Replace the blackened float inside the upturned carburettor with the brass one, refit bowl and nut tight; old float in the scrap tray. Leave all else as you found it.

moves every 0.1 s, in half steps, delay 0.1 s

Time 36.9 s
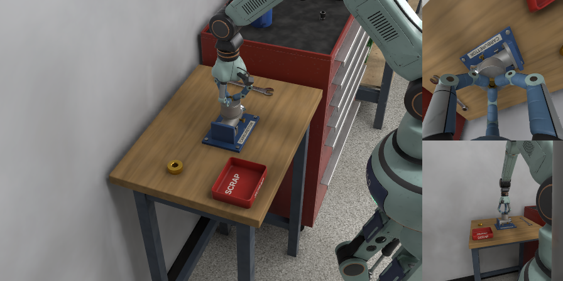C541 R504731563500600500404500471012t500485632i513505632m488507632e566617531

R498498501500394500500
R498498501500398500500
R498500501500396500500t500507496i489497493m509495494
R498500501500400500500
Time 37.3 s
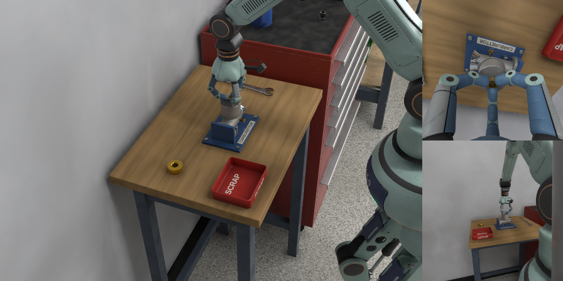C541 R504731563500600500452500412012t500486632i513506632m489507632e566617531

R498500501500414500500
R500500500500440500500
R500500500500468500500
R498500501500490500500
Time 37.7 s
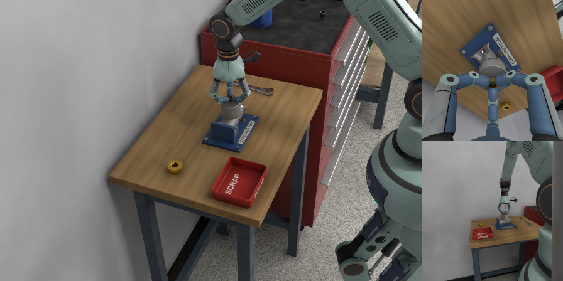C541 R504731563500600500506500400012t500486631i513506632m488507632e566617531

R498500501500498500500
hold
R500498500
R507482497
